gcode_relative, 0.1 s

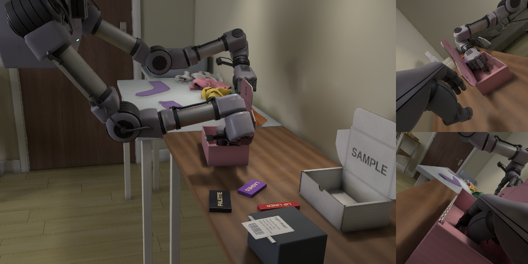R 535 -12 14, -1 37 -93, -4 93 37, 0, tips 15 49 121, 21 54 126, 5 49 122, -12 43 56, -28 40 51. L 629 187 136, -3 -23 -97, -3 97 -23, 37, tips 15 -21 124, 23 -73 125, 5 -73 125, -11 -40 65, -27 -38 59. Base. Camera 323 -1243 508, 10 94 -32, 99 -10 3

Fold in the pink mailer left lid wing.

T2 G91 G1 X-6.3 Y-6.2 Z-1.1 A-0.3 B-0.6 C0.3 S36.9
